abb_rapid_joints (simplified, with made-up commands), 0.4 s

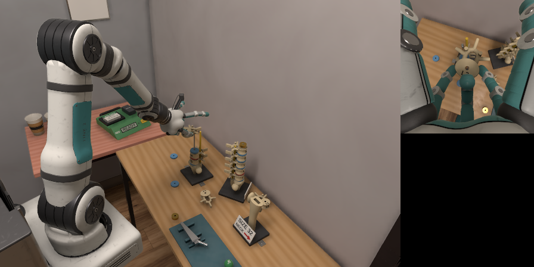R joints -26 13 128 -108 16 -92, 601 192 309, 72 5 -70, -52 -63 -58, 92, tips 0 -113 134, 103 -33 136, 17 23 154, 12 -17 93, -27 -9 154. Torso joints 733. Base. Camera -75 -541 963, 60 57 -56, 70 -72 1
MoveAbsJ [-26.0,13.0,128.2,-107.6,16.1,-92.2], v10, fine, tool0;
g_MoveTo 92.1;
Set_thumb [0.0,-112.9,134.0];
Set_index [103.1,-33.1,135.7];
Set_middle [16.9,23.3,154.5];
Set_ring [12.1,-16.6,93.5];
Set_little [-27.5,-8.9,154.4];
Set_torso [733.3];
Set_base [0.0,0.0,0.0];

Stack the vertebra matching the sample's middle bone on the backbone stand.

MoveAbsJ [-25.6,17.1,122.9,-106.8,16.4,-93.3], v80, fine, tool0;
g_MoveTo 77.1;
Set_index [102.4,-33.4,136.3];
Set_middle [8.7,16.1,151.5];
Set_ring [12.1,-16.6,93.2];
Set_little [-17.8,-2.6,151.1];
